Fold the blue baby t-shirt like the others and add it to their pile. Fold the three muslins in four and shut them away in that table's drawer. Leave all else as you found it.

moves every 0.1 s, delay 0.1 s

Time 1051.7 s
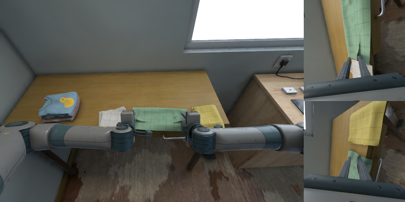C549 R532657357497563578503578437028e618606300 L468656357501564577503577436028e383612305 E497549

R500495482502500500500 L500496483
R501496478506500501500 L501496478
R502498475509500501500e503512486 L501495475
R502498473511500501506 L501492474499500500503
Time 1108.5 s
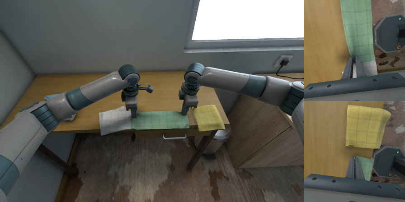C549 R534661366500600501504501400002e607584321 L469661362500600500505500400003e397603318 E497549

hold
L500499499501500500495
R500499499
hold
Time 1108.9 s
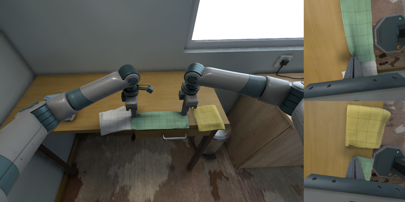C549 R534661365500600501504501400002e607584321 L469661362500600500505500400002e397604318 E497549

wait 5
R500495498 L499495498
R500490497 L499490497
R500484496 L500484496
R500480495 L500480496
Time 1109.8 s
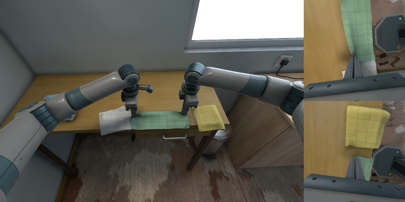C549 R534660365500600501504501400002e607584321 L469660362499600501505501400002e397603318 E497549

R499478496 L500477496e497483508
R499476497 L500477497499500500500e495477510
R499476498 L499476498e496476510
R499476498 L499476498e496475510
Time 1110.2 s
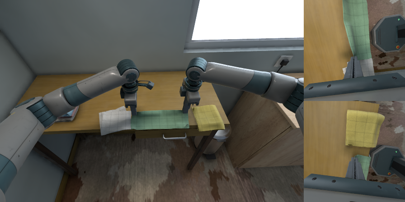C549 R534653364500600502505502400002e608581322 L469653361499600501505501400002e396598320 E497549

R499476498 L499476498e495474510
R499476499 L500476499e497476509
R500476500 L500476500e499480508
R499477502 L500477502e499479507
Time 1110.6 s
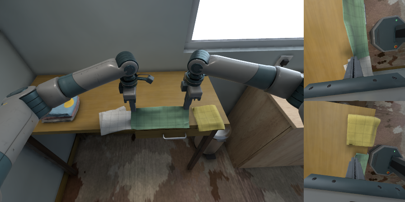C549 R534645364500600502504502400002e609577322 L469645361499600500505500400002e394590323 E497549

R500480503 L500480503e499479507
R499484503 L499484503e499480506
Le499487504
L499495500
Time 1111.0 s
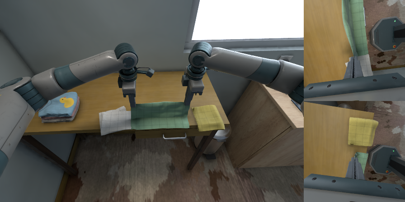C549 R534639365500600501504501400002e609573323 L469639362500600500505500400002e394583325 E497549

hold
hold
hold
hold
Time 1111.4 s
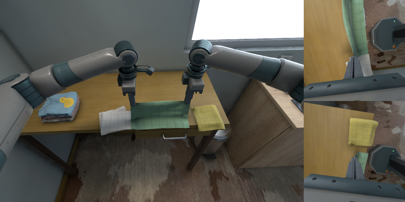C549 R534637365500600501504501400002e609573324 L469637362500600500505500400002e393581326 E497549

hold
hold
hold
hold
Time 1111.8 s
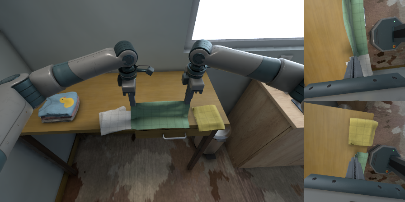C549 R534637365500600501504501400002e609573324 L469637362500600500505500400002e393581326 E497549

R499500501 L500501501
R499503503 L500503503
R499506506 L499506506
R499508508 L499508508
R499510510 L499510510
